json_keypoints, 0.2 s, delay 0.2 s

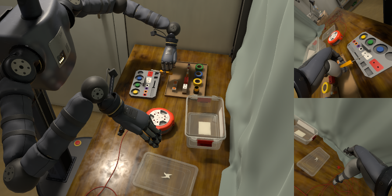R 490 -312 383, 0 0 -100, 100 0 0, 96, tips 15 -12 123, 21 106 124, 4 106 125, -13 107 122, -28 104 102. L 479 348 80, 0 -5 -100, 6 100 -5, 2, tips 15 -35 124, 16 -59 125, 7 -45 63, -10 -42 56, -22 -41 51. Base. Camera 646 -854 1123, -16 68 -72, 98 19 -4
{"right": {"points": [489.7, -312.2, 502.7, 431.7, -312.1, 382.7, 547.7, -312.2, 382.6], "thumb": [14.9, -12.0, 123.1], "index": [21.1, 105.6, 124.2], "middle": [3.9, 106.3, 125.3], "ring": [-12.5, 106.7, 121.6], "little": [-28.1, 104.4, 102.2]}, "left": {"points": [479.5, 354.2, 199.8, 479.8, 358.6, 79.4, 478.5, 336.9, 80.6], "thumb": [15.0, -35.1, 124.3], "index": [15.7, -58.5, 125.1], "middle": [6.7, -45.1, 63.0], "ring": [-10.0, -42.1, 56.2], "little": [-21.8, -41.2, 50.8]}, "base": [0.0, 0.0, 0.000]}

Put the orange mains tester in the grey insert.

{"right": {"points": [489.7, -312.3, 502.7, 431.7, -312.3, 382.7, 547.7, -312.3, 382.6]}, "left": {"points": [470.9, 334.1, 200.5, 472.4, 337.5, 80.1, 465.1, 318.3, 81.2], "thumb": [16.9, -51.1, 119.1], "index": [18.1, -43.1, 119.4], "middle": [6.6, -44.9, 63.1], "ring": [-10.5, -41.6, 56.7], "little": [-21.4, -41.2, 50.7]}}
